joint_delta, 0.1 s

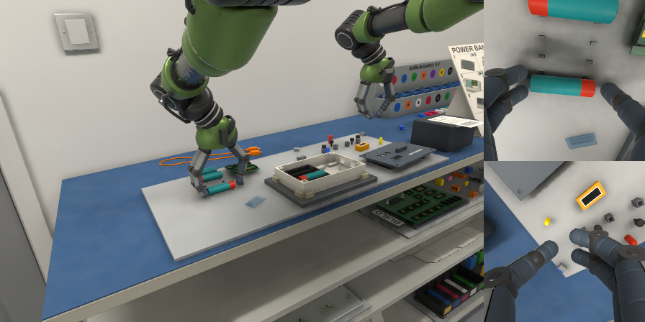R joints 8 8 76 -38 -98 -72, 477 -343 105, 0 0 -100, 44 90 0, 12, tips 0 -15 145, 12 14 146, -12 14 146. L joints 0 3 69 41 -76 79, 457 155 27, 0 1 -100, 2 -100 -1, 74, tips 0 46 145, 12 -45 146, -12 -45 147. Torso joints 841. Base. Camera -102 370 308, 84 -41 -36, -46 -89 -7

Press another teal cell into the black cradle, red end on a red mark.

R500500500500500500501t500499500i500500500m500500500 L500501497500502498501t500500500i500500500 B500500500
